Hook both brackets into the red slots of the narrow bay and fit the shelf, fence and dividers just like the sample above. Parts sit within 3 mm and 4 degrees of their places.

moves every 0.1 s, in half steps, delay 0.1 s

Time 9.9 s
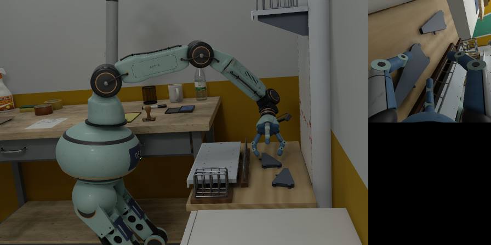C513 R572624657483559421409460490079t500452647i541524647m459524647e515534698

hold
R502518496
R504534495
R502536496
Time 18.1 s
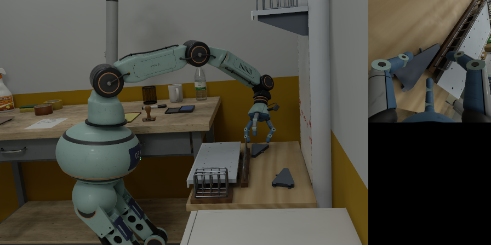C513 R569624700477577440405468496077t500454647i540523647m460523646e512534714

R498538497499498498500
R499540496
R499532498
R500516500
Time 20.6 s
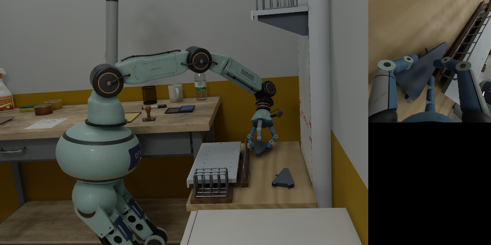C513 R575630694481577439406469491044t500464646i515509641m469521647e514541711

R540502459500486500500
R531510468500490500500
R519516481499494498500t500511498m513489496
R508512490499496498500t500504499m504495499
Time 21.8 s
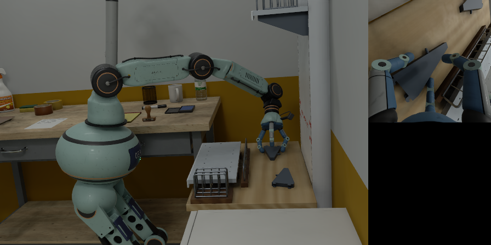C513 R582632687486576437406469483074t500453646i536521646m460525647e515546708

Rt500492501m495499500
Rt500498501m499498500
R500500500t500503500i495497499m505495499
R500482500t500510499i489493497m512492498
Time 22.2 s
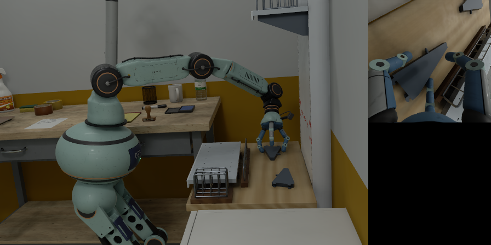C513 R582632687486577437406469483076t500452646i538522647m460523646e515546708

R500462500t500515498i483490496m518489496
R500450500t500500501i505503501m497502501
R500454500
R500474500
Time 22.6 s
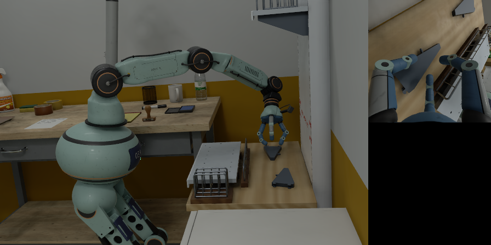C513 R582622687486577437407469483068t500457647i536521647m464521647e514538708

hold
hold
hold
R497484478497498499500t500494500i505503500m495503500
R494468451493494500500t500491500i508504500m493504500
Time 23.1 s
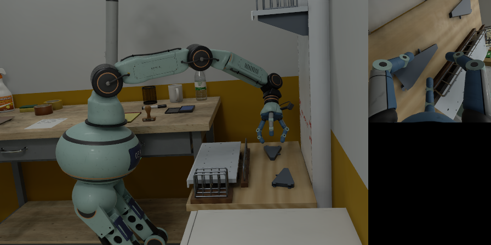C513 R582621685486576436407469482076t500454647i540523647m460523647e514536707

R493460423487490499500i507504500
R492460407486488500500m496502500
R491466398486486500500
R489476395486484500500
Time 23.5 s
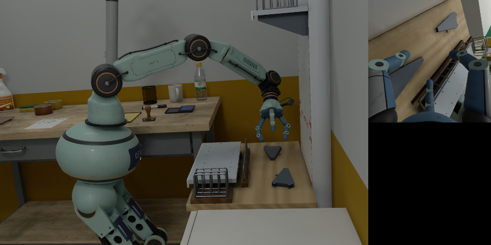C513 R580612666493569428408467477090t500447647i546527647m454527647e512522699

R488486391487484499500
R489494388488486500500
R489502388489486502500
R489508388491486501500
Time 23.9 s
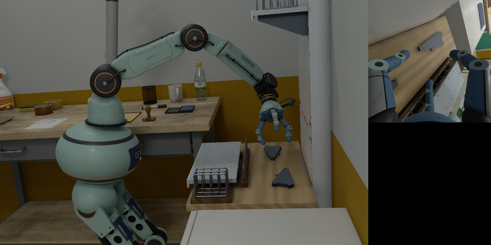C513 R578610644500563423411465471090t500446647i546527647m454527647e511515688

R488516391494486502500
R490524392494486502500
R490536397495488503500
R489546402497488502500
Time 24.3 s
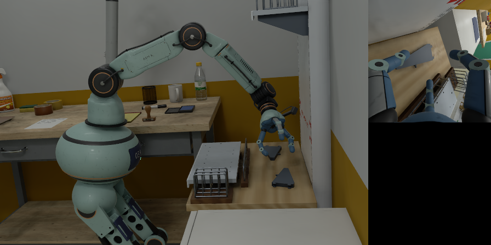C513 R575616617508559420416461463091t500446647i546527647m454527647e511517675

R493542426498490501500
R495532448498494501500
R498516475
hold
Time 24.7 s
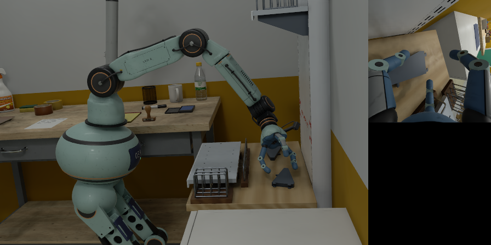C513 R574623605511559420418460459091t500446647i546527647m454527647e511521668

hold
hold
R500522500500496500500
R500542500498494501500
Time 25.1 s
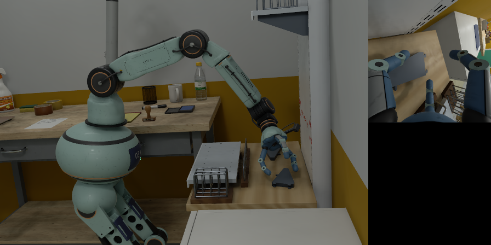C513 R574626605512559420419459458091t500446647i546527647m454527647e511522668

R500542500
R501530502
R499516503
R498506501
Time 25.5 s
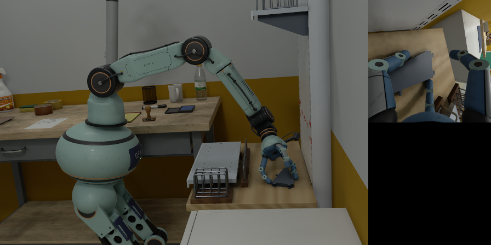C513 R574631605513558420419460458090t500448647i546527647m454527647e513527668

R497506499500498500500t500498500
Rt500505500i495497500m505497500
Rt500512500i490494500m510494500
Ri490494500m510493500
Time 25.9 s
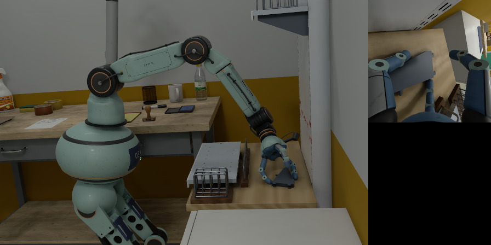C513 R574631605514558420419460457077t500454647i541523647m459524647e513527668

Rt500499500i490494500m506496500
Ri489494500m497501500
Rt500504499i498499499m503498499
Rt500511499i494496498m510494498
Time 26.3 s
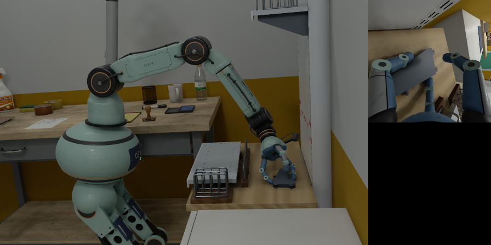C513 R574631605514558420419460457069t500454647i531518647m461523647e513527668

Rt500517497i489494496m518489496
Rt500515497i487493496m518489496
Rt500516496i487493496m517488495
Rt500516496i491495497m514487495
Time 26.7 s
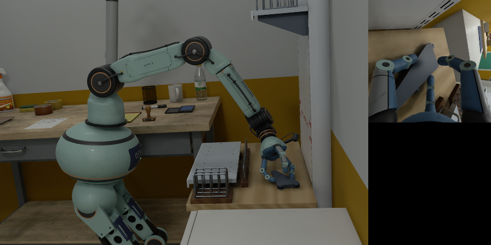C513 R574631605514558420419459457045t500464646i519511642m473522645e513527668

R502502499m513487495
R502504499t500514497m513485495
R500504500i499499500
R500504500
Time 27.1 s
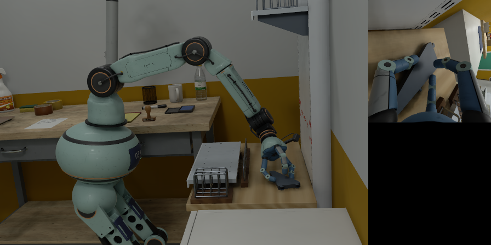C513 R574632605514558420419459457041t500466646i515509641m475524646e513528668

R500504500m510482495
R500504500
hold
R500504500
Rm508480495
hold
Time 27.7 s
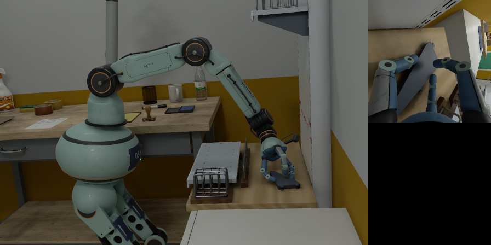C513 R574632605514558420419459457041t500466646i515508641m476524645e513528668

hold
R501500497t500507498m506492498
R501498497t500501500m501500500
R500498500t500498500i502501500m498501500
R500496500t500496500i504502501m496502500
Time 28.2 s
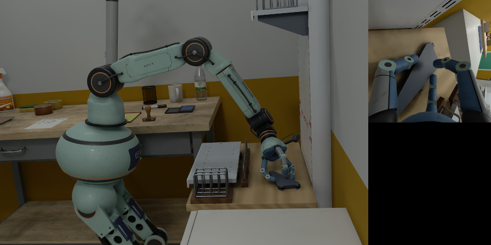C513 R574632605514558420419459457043t500464647i515509641m475525646e513528668

R498482501t500489500i516509503m488503500
R496466501t500481500i526515505m479505501
R494458502t500485500i525515504m483502501
R496460501i518511502m488500500
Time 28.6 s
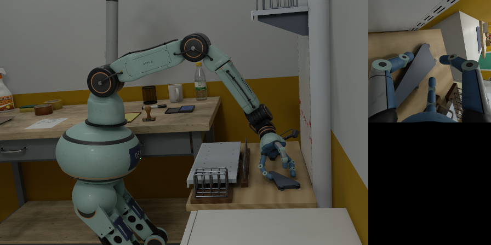C513 R573625605514558420419460457084t500447647i540523646m457528647e511522668

R497474499t500498500m495499500
Ri505503500m498499500
hold
hold
R500524500501496502500t500505500i495497500m504497500
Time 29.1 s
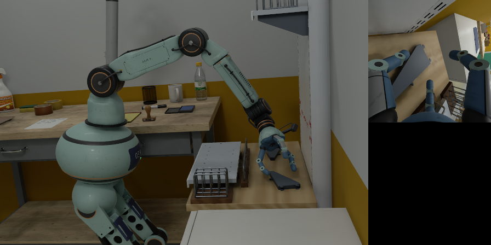C513 R573623605514558420419459457091t500446647i546527646m454527647e511520668

R501546497503492501500i495497500
R502546496t500505500m504497500
R502534499500496500500t500505500i496497500m504497500
R500518500t500505500m504497500
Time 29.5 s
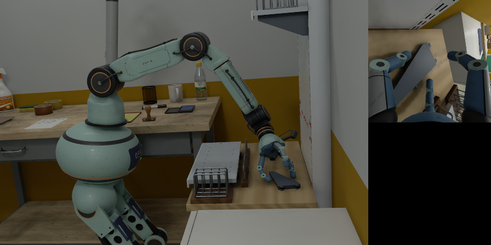C513 R573631605517559421421460453081t500451647i542524646m458525647e512525667

R498508501t500502500i496497500m504498500
Rt500507499i489494498m511494498
Rt500512498i482490496m517490496
Rt500514497i482490495m518489495
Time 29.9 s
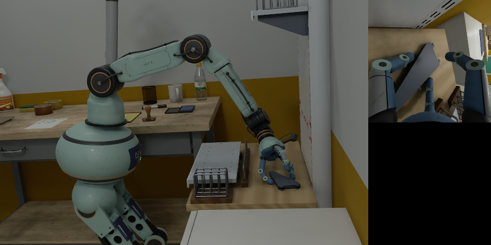C513 R573632605518559421422460453059t500461646i531518645m468519645e512526667

Rt500513497i485491496m515491496
R500500500t500514497i490494498m514490496
R500500500t500514497m512488496
R500500500t500514497m511486496
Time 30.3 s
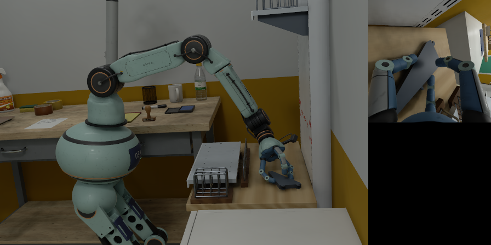C513 R573633605517559421422460453043t500464645i517510641m473521645e512526667

R500502500m511484496
hold
Rm511483495
hold
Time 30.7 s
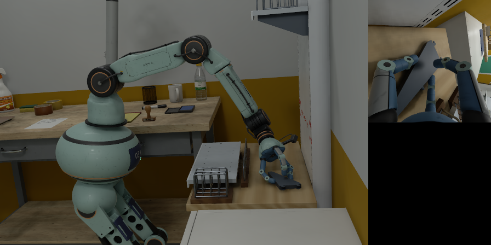C513 R573633605517559421422460453042t500465646i515508641m472522646e512526667

Rm512482494
hold
hold
R493472500m511482494
R487444502499500503500
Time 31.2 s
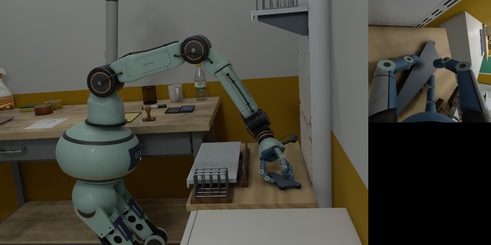C513 R573631605517559421422459453042t500464646i515508641m472520646e512524667

R487428502494496506500
R488432503487488516500
R491446501475476528500
R493460500464466540500
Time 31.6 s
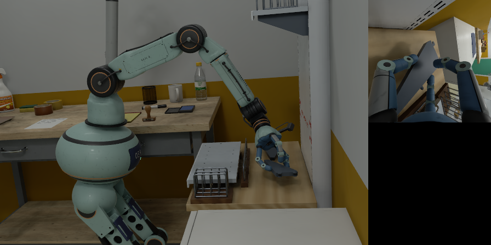C513 R570617605519553417433446450042t500464646i515508641m471520646e508514669

R494466499458462546500
R494464499454458551500
R493464497453456552500m511482494
R493464497453456552500
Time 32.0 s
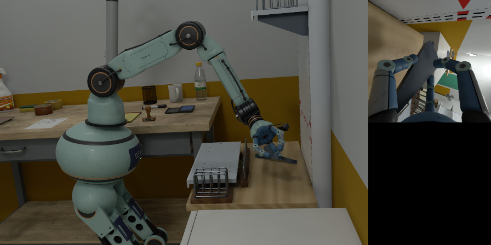C513 R569609605528535411469416457042t500464646i515508641m471520646e508513670

R493462497454456551500
R494462494453456549500
R494462494453456549500
R495464496454456551500
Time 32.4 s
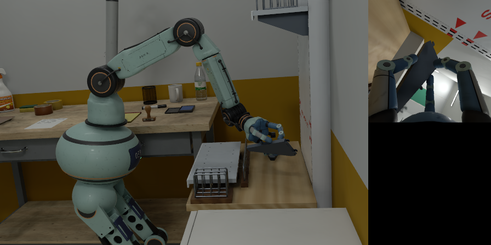C513 R569601604548519414515402487043t500463646i515508641m471518646e506509667

R497462495456458550500
R503464493457460547500
R526476493472474530500
R544490491489488512500
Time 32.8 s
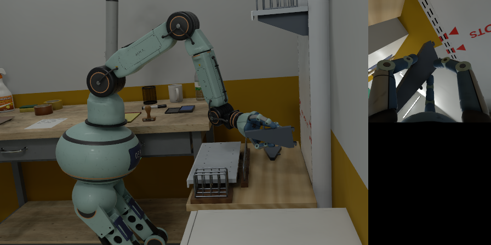C513 R571593603567514427547417528043t500463646i515508641m471518646e501503661

R533498495498496504500
hold
R500498500
hold
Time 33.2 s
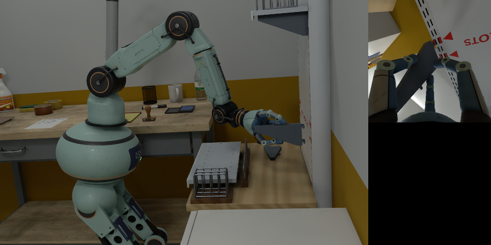C513 R575592603568514428549418530043t500463646i515508641m471518646e501504661

R502500499
R510498501498500501500
R518496502496498505500
R518496502
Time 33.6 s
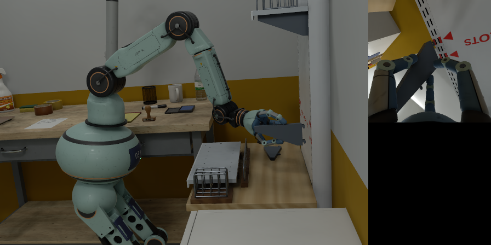C513 R577592603568514428550419531043t500463646i515508641m471518646e502504661

R512498500
hold
hold
R500500500
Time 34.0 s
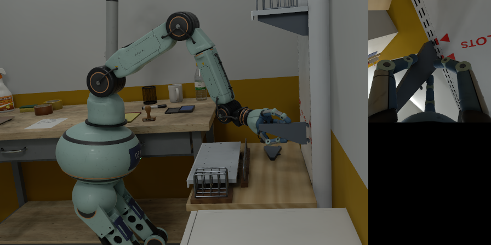C513 R579592603569514429550419532043t500463646i515508641m471518646e502504662

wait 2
R501500502m511482494
R504500502501500502500
R506500501
R507498500
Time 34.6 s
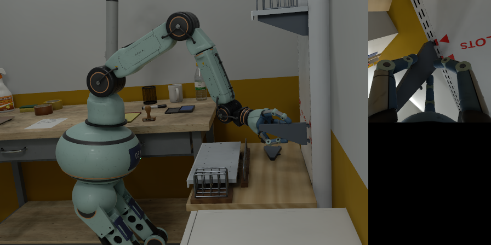C513 R580592603568515429550419531043t500463646i515508641m470518646e502504662

R509500499
R511500498
R511500498
R509500499
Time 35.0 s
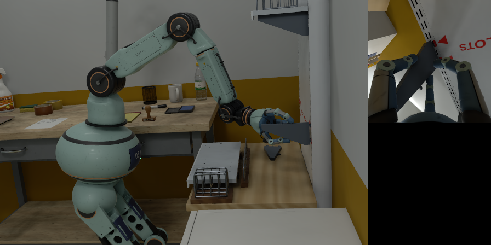C513 R582592603568515429551420531043t500463646i515508641m470518646e502505662

R507502500
R503506501
R500508500
R500510500
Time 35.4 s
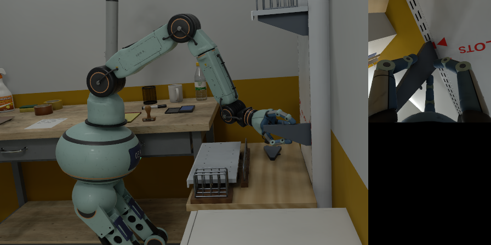C513 R583593603568515429551420531043t500463646i515508641m470518646e503507662

R500508500
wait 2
R500502500
Rt500511497m511490496
Rt500504499m503495499
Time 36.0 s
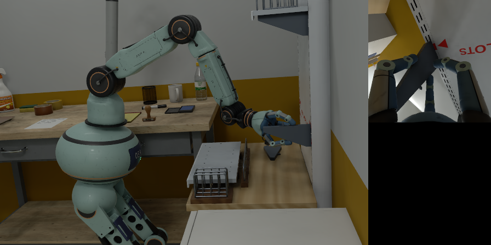C513 R583594602568515429550420531043t500463646i515508641m470518646e503507662

Rt500499500i501501500m499500500
Rt500497500i503502500m497501500
Rt500495500i505503501m496502500
Rt500491500i516509504m493503500
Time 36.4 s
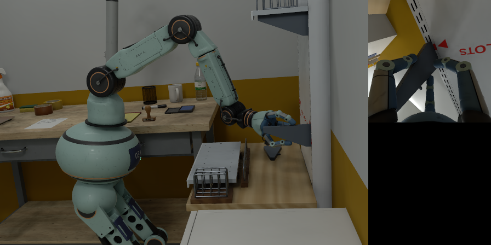C513 R583594603568515429550420531048t500461646i516509641m467520646e503507662

Rt500495500i517510504m493502500
Rt500499500i515509504m497500500
R499498503i509505502
R498498516i505503501
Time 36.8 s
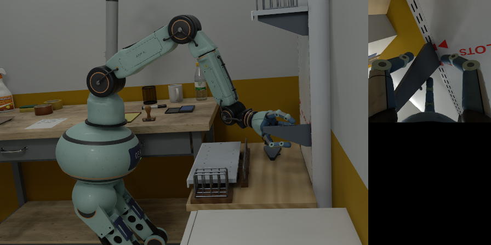C513 R583594603568515429551420531068t500456646i533519646m462522646e503507662

R494498530m501500500
R481498536
R470494534
R466494529
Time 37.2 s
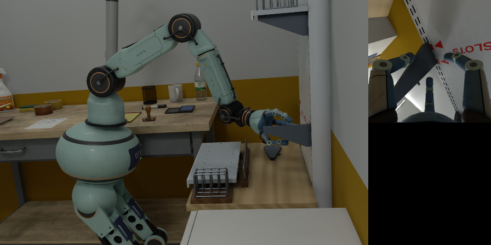C513 R580594609568515429550420531070t500457646i536521646m462522646e503504665

R469496522
R483498514
hold
R500500500
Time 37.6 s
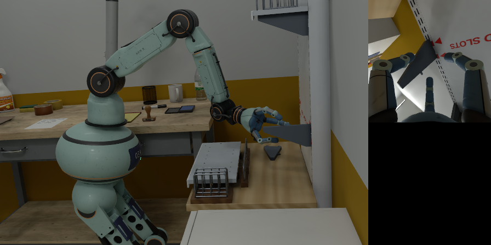C513 R575593613568515429550419531070t500457646i536521646m462522646e502502667

hold
R499502503501500502500t500499500i502501500m499500500
R502508518511498510500
R505512537522494519500
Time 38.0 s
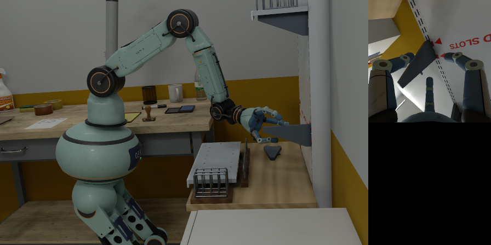C513 R575594616568523431554420527071t500456646i538522646m462522646e501501668

R507518558530490528500
R508524571537488535500
R509526576543486537500
R509526576543484534500
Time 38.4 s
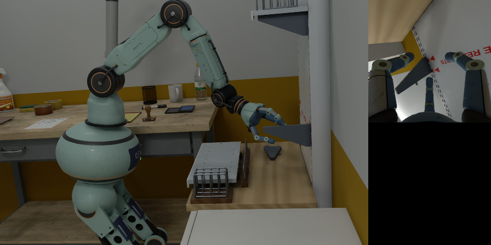C513 R576600631564556448571431512072t500456646i538522646m462522646e495491673

R509526573543482529500
R509528573545480528500
R508528571546478527500
R507528569545478525500
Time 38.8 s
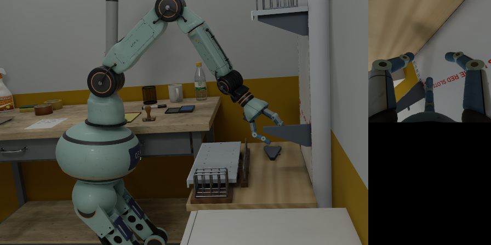C513 R578607648555581480583444503072t500456646i538522646m462522646e492487673

R510530570549476523500
R512530573552472521500
R516528576554470517500
R512532573556470516500
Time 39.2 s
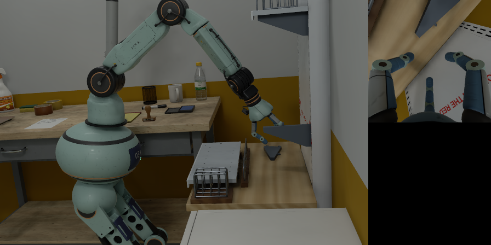C513 R579613664543589517590456502072t500456646i538522646m462522646e496493669

R510534570556468513500
R509534568556466509500
R509534566555466505500
R509532561552470499500
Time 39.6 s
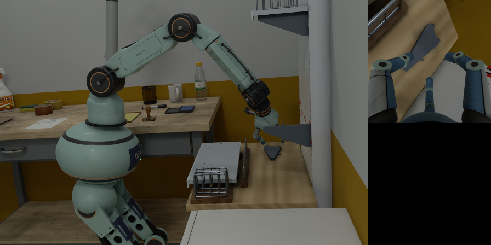C513 R581620681527575560592461507072t500456646i538522646m462522646e506511663

R507530548542474499500
R505522533531482499500
R501512516518492498500
hold
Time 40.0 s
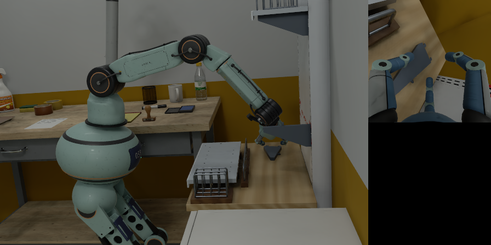C513 R582623690518559579590459511072t500456646i538522646m462522646e511527660

hold
hold
hold
hold
R501526504498498501500
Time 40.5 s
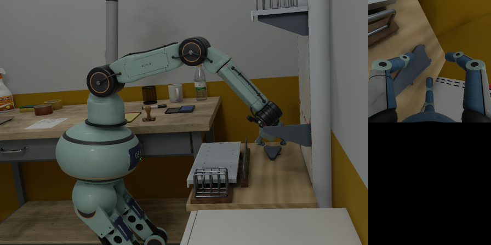C513 R582624690518558579590458510072t500456646i538522646m462522646e511527660

R502546506498496504500
R501546504
R500534500
R500518500
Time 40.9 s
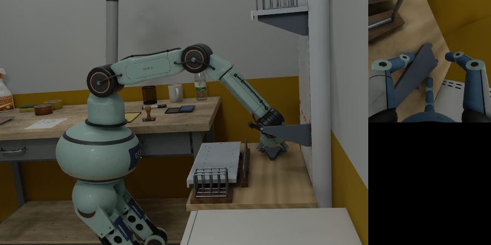C513 R582632690515559579591460512071t500457646i538522646m462522646e513535660

R500508500
Rt500511500i490494500m510494500
hold
Rt500510500i490494500m510494500
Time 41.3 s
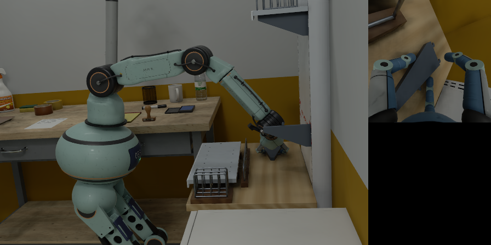C513 R582633690515559579591460512058t500464646i532518646m467520647e513536660

Rt500499500i499500500m502498499
Rt500504498i495497498m508493497
Rt500509497i490494496m515488494
R500502500t500510497i489494495
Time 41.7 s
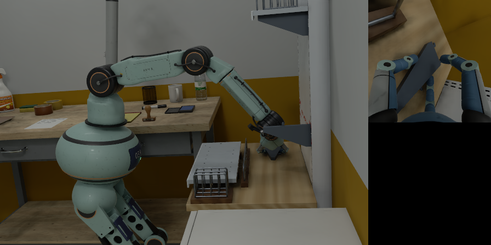C513 R582633690515559579591460512052t500465646i526515645m469520646e513536660

R500504500t500514497i489494496m517487494
Rm515486495
Rm514484495
Ri499499500m513482494
